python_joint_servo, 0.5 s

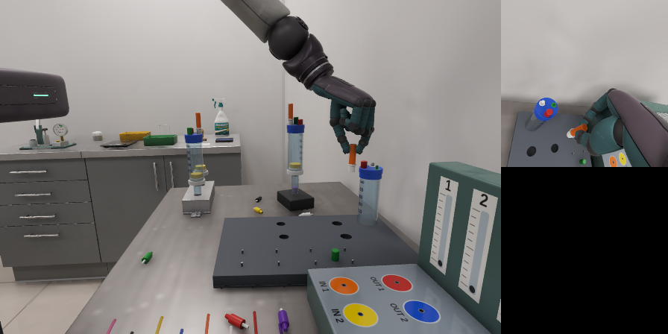R joints -35 59 -13 74 -45 27 87, 678 230 194, 5 -2 -100, 94 -33 5, 0, tips 15 37 124, 16 58 125, 7 44 64, -9 41 57, -21 40 52. Torso joints 882. Base. Camera 594 -337 290, -19 95 -23, 98 19 -3
arm.servo_j([-0.610, 1.027, -0.220, 1.297, -0.784, 0.476, 1.518])
arm.gripper.move(0.000)
arm.move_thumb(0.015, 0.037, 0.124)
arm.move_index(0.016, 0.058, 0.125)
arm.move_middle(0.007, 0.044, 0.064)
arm.move_ring(-0.009, 0.041, 0.057)
arm.move_little(-0.021, 0.040, 0.052)
torso.move(0.882)
base.move(0.000, 0.000, 0.000)

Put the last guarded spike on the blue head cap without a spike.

arm.servo_j([-0.589, 1.198, -0.112, 0.830, -0.661, 0.823, 1.392])
arm.move_thumb(0.017, 0.052, 0.119)
arm.move_index(0.018, 0.044, 0.120)
arm.move_middle(0.007, 0.045, 0.063)
arm.move_ring(-0.010, 0.044, 0.055)
arm.move_little(-0.021, 0.041, 0.051)
